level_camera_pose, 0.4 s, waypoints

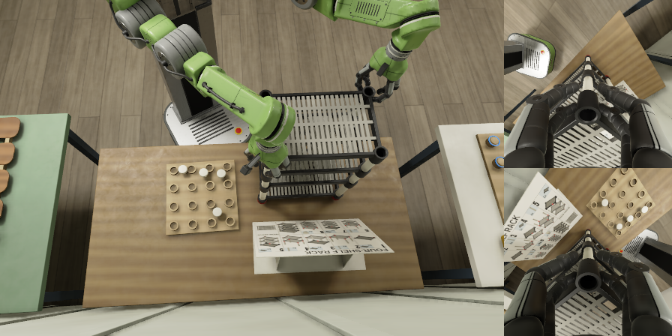R 54 812 301, 2 100 2, -76 0 64, 26, tips 18 -21 147, 18 21 147, -18 23 147, -18 -23 147. L 367 814 535, -7 99 -8, 74 0 -67, 25, tips 18 21 147, 18 -21 146, -18 -23 147, -18 23 147. Base. Camera 1266, 2 94 33, 100 -2 0
R513703325502600502424500564026t500500500i500500500m500500500r500500500 L592703384493599492574500433025t500500500i500500500m500500500r500500500 B500500500

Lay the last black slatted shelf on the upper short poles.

R513704325501600502424500564066t500477500i500523500m500490492r500509492 L592704384493599492574500433066t500523500i500477500m500510493r500490492
